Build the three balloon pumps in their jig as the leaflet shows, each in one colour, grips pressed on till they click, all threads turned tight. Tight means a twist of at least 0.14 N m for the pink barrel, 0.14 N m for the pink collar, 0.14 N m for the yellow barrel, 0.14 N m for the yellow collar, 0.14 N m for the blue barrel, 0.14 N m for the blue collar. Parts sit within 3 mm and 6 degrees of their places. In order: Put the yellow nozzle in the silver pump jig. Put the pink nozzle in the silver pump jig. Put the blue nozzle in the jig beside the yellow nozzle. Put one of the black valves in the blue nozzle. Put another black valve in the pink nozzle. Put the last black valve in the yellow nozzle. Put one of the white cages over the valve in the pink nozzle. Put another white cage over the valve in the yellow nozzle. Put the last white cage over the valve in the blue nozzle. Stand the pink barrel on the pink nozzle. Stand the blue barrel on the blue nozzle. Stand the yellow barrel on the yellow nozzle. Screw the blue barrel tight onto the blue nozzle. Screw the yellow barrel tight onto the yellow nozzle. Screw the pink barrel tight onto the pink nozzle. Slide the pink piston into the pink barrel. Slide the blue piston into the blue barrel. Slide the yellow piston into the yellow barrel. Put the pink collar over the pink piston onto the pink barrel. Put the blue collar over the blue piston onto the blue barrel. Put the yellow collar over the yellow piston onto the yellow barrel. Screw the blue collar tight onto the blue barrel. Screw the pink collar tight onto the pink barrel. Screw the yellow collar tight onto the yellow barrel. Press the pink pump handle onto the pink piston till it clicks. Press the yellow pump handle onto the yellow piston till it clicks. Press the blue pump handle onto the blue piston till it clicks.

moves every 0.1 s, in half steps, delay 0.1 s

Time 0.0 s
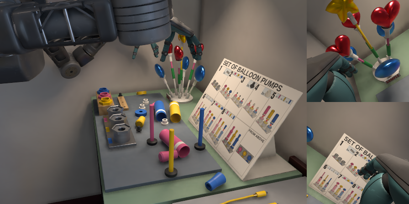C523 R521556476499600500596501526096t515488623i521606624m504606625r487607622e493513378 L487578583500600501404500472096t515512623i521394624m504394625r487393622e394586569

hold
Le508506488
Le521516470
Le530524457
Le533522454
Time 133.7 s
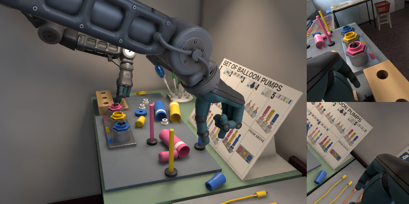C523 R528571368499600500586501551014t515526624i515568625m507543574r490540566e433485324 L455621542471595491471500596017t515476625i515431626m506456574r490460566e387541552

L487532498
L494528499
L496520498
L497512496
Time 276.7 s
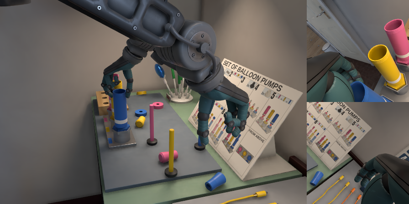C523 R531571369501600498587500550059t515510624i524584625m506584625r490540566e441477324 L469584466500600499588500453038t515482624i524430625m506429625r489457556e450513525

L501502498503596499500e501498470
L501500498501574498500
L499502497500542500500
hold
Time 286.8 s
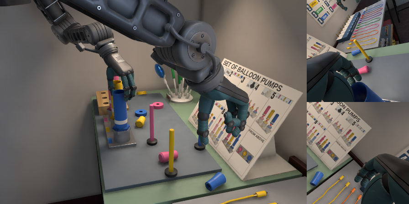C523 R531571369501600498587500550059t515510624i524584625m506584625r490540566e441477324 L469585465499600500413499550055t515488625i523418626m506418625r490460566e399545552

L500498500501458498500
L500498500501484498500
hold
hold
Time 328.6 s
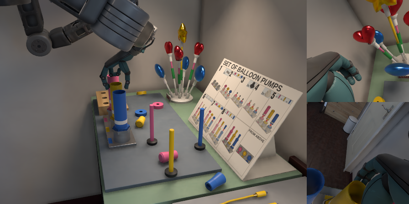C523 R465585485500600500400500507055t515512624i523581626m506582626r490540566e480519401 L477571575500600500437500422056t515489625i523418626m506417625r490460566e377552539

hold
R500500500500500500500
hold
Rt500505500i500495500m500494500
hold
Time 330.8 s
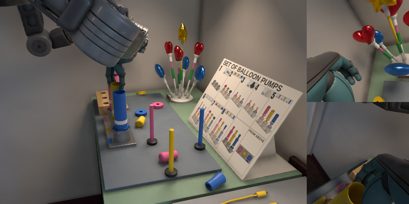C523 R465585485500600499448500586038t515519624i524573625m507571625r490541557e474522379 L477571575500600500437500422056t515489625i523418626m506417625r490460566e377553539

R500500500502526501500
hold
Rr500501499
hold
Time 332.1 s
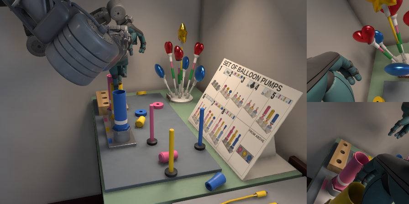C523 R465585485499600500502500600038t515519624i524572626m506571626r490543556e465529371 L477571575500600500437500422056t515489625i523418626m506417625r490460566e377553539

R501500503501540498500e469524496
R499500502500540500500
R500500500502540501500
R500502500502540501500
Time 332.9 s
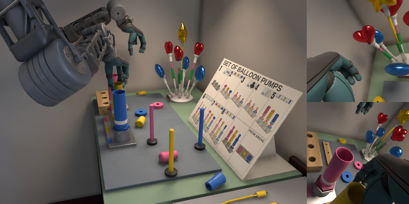C523 R464586485500600500551500586037t512520624i524572626m506571626r490543556e453539372 L477571575500600500437500422056t515489625i523418626m506417625r490460566e377552539

hold
hold
hold
hold
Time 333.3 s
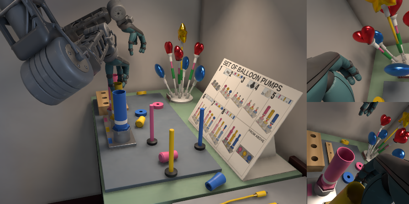C523 R465586485499600500544500590037t515519624i524573626m506570625r490543556e454538372 L477571575500600500437500422056t515489625i523418626m506417625r490460566e377552539

hold
Rt503514497i499493498m500495498
Rt501503500i500498500m500499500
Rt500498500i500502500m500502500
Rt500496500i500504500m500503500
Rt500494500i500507500m500509500r500500501
Rt500491500i500508500m500511500r500498505
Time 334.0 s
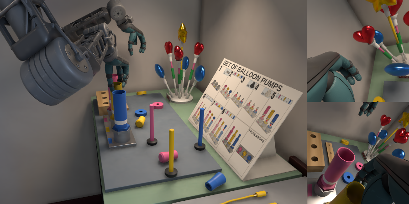C523 R465586485500600500544500590046t515515624i524577626m506575626r490543556e454538372 L477571575500600500437500422056t515489625i523418626m506417625r490460566e377552539

Rt500494500r500497506
Rt500499500r500498506
R500492500m501501500r500500505
R500468500
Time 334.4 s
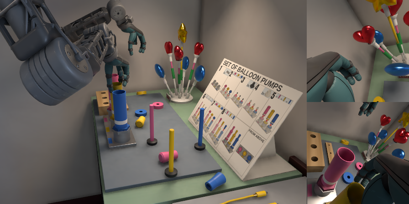C523 R465585485499600500544500590057t515511625i524583626m506583626r490540564e454538372 L477571575500600500437500422056t515489625i523418626m506417625r490460566e377552539

R500450504500492500500r500500502
R499454511498470499500r500500501
R497472516498448499500
R495488520498438499500
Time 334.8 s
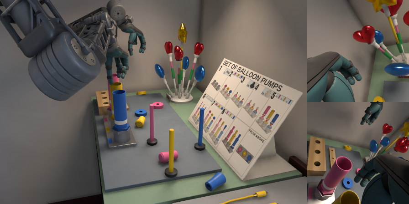C523 R464577487500600500527500596057t515511625i524583626m507583626r490540566e460534373 L477571575500600500437500422056t515489625i523418626m506417625r490460566e377552539

R492496521500434500500
R491498522500432500500
R494498522500430500500
R494498522500430500500
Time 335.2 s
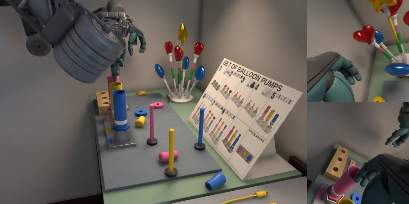C523 R463576491500600500486500599057t515511625i524583626m507583626r490540566e468528377 L477571575500600500437500422056t515489625i523418626m506417625r490460566e377552539

R494498522500432500500
R491498522498432499500
R493498523498432499500
R493496523498432499500
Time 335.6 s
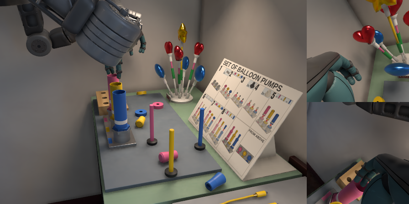C523 R462575495500600499442501581057t515511625i524583626m507583626r490540566e476523387 L477571575500600500437500422056t515489625i523418626m506417625r490460566e377552539

R494496522500432500500
R492498521500432500500
R492498521498432499500
R491498522498432499500
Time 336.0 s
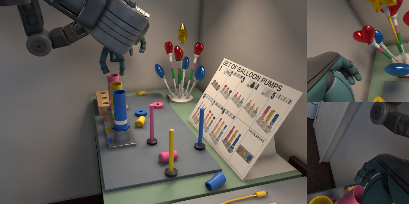C523 R460575500500600500408500540057t515511625i524583626m507583626r490540566e479520406 L477571575500600500437500422056t515489625i523418626m506417625r490460566e377552539

R493498523501432498500
R494498522501436498500
R493498519499442497500
R495498515498450499500
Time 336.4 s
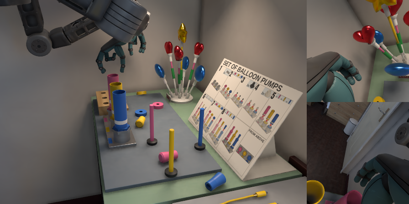C523 R459574504501600500400501500057t515511625i524583626m507583626r490540566e479517419 L477571575500600500437500422056t515489625i523418626m506417625r490460566e377552539

R496500513498458499500
R497508510500470500500
R499512506500482500500
R499510502500492500500
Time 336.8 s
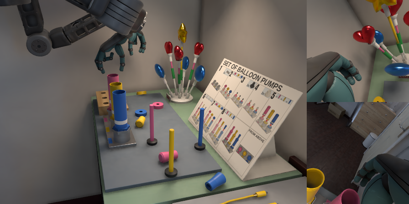C523 R458575507500600500404500473057t515511625i524583626m507583626r490540566e476514430 L477571575500600500437500422056t515489625i523418626m506417625r490460566e377552539

hold
hold
R500514500
R500526500
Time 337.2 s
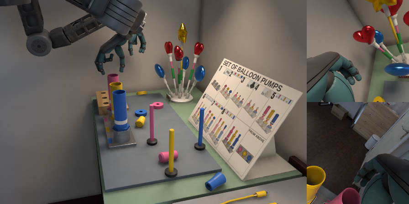C523 R458576507500600500404500472057t515511625i524583626m507583626r490540566e476514431 L477571575500600500437500422056t515489625i523418626m506417625r490460566e377552539

R501532498
R500528500
R501524498
R500516500
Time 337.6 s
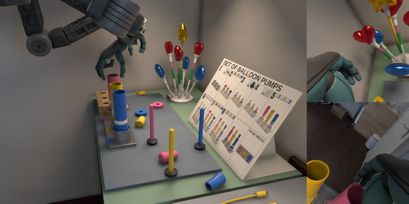C523 R458582507500600500404500472057t515511625i524583626m507583626r490540566e474516431 L477571575500600500437500422056t515489625i523418626m506417625r490460566e377552539

R500508500
R500504500
hold
hold
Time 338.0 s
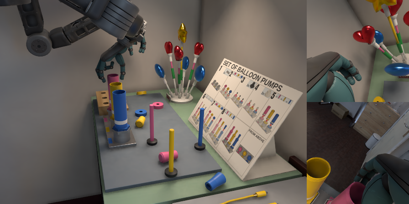C523 R458584506500600500404500472057t515511625i524583626m507583626r490540566e474517432 L477571575500600500437500422056t515489625i523418626m506417625r490460566e377552539

hold
Rt500505500i500495500m500495500
hold
Rt500505500i500495500m500495500
Rt500504500i500495500m500494500
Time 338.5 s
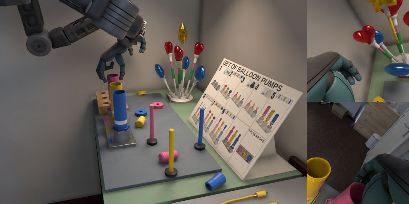C523 R458584506500600500404500472048t515515625i524579626m507579626r490540566e474517432 L477571575500600500437500422056t515489625i523418626m506417625r490460566e377552539

Rt500504500i500494500m500494500
Rt500504500i500494500m500494500
Rt500499500i500494500m500494500
Rt500504499i500498499m500498499
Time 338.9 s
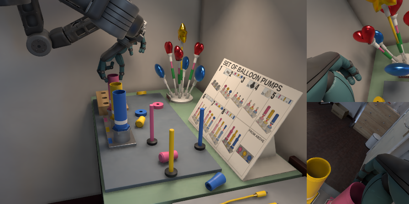C523 R458584506500600500404500472041t515517625i524573626m507573626r490540566e474517432 L477571575500600500437500422056t515489625i523418626m506417625r490460566e377552539

Rt501513498i499496499m500496498r500500498
Rt501521496i499493498m499494497r500500497
R500500500499510502500t501521496i499491498m499491497e504496495
R500500500499528502500t501520496i499489498m500489497r500500497
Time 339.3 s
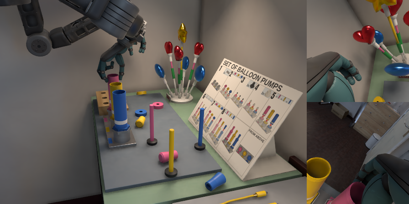C523 R458584506500600500403500474038t515519624i524572625m506572625r490541563e474517431 L477571575500600500437500422056t515489625i523418626m506417625r490460566e377552539

R502500501500556500500r500500497
R500500500500586500500
R500500500502604501500r500500497
R500500500502610501500e507528394
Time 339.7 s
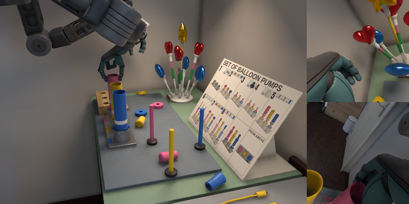C523 R458584507500600499402501517038t515519624i524571625m507572625r490541560e475520423 L477571575500600500437500422056t515489625i523418626m506417625r490460566e377552539

R500500500502608501500
R500500500504606502500t503520496m499490497r500501498
R500500500504604502500
R500500500504602502500
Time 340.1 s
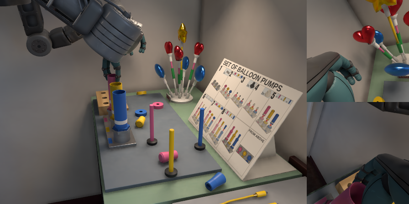C523 R458584506500600499440501580038t515519624i524571626m506572625r490541557e475525403 L477571575500600500437500422056t515489625i523418626m506417625r490460566e377552539

R499500502502602501500r500501499
R499500502502606501500
R499500502502608501500
R499500502502610501500
